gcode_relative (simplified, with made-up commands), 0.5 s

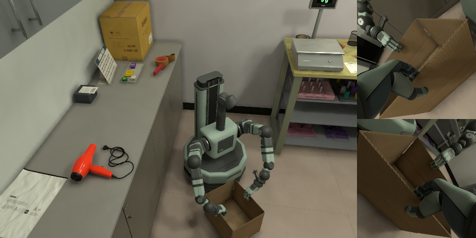R 480 -305 236, 1 0 -100, -1 100 0, 30, tips 13 18 105, 18 60 105, 3 60 105, -11 61 102. L 472 -45 237, -1 0 -100, 0 100 0, 29, tips 13 -18 104, 17 -60 106, 4 -60 105, -11 -61 102. Base. Camera 1232 -957 1895, -68 35 -64, 49 87 -4

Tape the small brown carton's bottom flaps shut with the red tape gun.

T1 G91 G1 X0.0 Y0.0 Z0.0 A0.0 B0.0 C0.0 S22.5
T1 M100 (thumb) -0.1 5.2 0.0
T1 M100 (index) 0.2 -4.7 -0.1
T1 M100 (middle) 0.0 -4.9 0.2
T1 M100 (ring) 0.0 -4.7 0.0
T2 G91 G1 X0.3 Y-0.3 Z0.1 A0.1 B0.0 C0.5 S22.1
T2 M100 (thumb) -0.1 -5.3 -0.1
T2 M100 (index) -0.3 6.0 0.3
T2 M100 (middle) 0.0 4.2 0.0
T2 M100 (ring) 0.0 5.9 0.0
